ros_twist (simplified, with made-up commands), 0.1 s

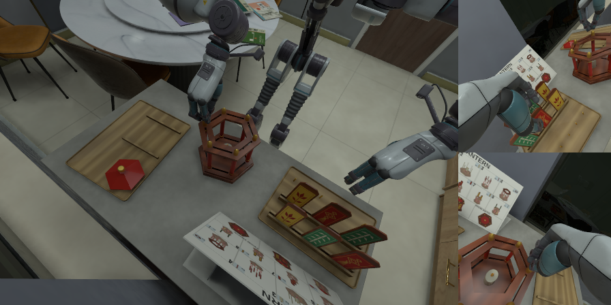R 634 -54 223, 1 0 -100, 100 -1 1, 0, tips 22 52 153, 34 65 155, 9 64 154. L 567 403 255, 0 -1 -100, -91 41 -1, 40, tips 22 -28 153, 34 -88 155, 9 -88 154. Base. Camera 970 216 704, -48 -24 -85, -57 81 9

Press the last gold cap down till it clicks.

right_twist: {linear: {x: -0.006, y: -0.008, z: -0.066}, angular: {x: 0.00, y: 0.00, z: 0.00}}
right_gripper: {position: 0.000}
right_thumb: {thumb_x: 0.001, thumb_y: -0.021, thumb_z: 0.002}
right_index: {index_x: 0.000, index_y: 0.000, index_z: 0.000}
right_middle: {middle_x: 0.000, middle_y: 0.000, middle_z: 0.000}
left_twist: {linear: {x: 0.000, y: 0.000, z: 0.000}, angular: {x: 0.00, y: 0.00, z: 0.00}}
left_gripper: {position: 0.040}
left_thumb: {thumb_x: 0.000, thumb_y: 0.000, thumb_z: 0.000}
left_index: {index_x: 0.000, index_y: 0.000, index_z: 0.000}
left_middle: {middle_x: 0.000, middle_y: 0.000, middle_z: 0.000}
cmd_vel: {linear: {x: 0.000, y: 0.000}, angular: {z: 0.00}}
